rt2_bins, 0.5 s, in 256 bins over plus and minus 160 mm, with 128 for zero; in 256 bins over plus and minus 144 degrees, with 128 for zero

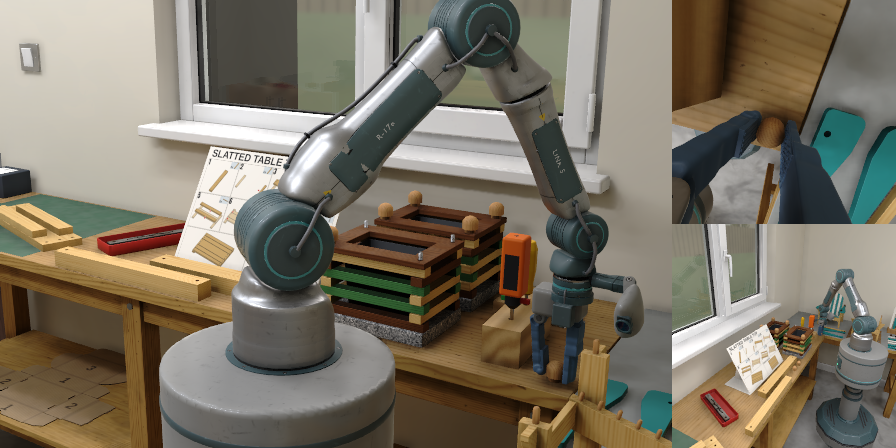R 278 -418 21, -1 0 -100, -33 -94 0, 29. Base. Camera -1107 -351 647, 94 22 -27, 23 -97 0

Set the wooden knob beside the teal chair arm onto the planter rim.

0 131 131 207 128 128 133 204 128 128 128
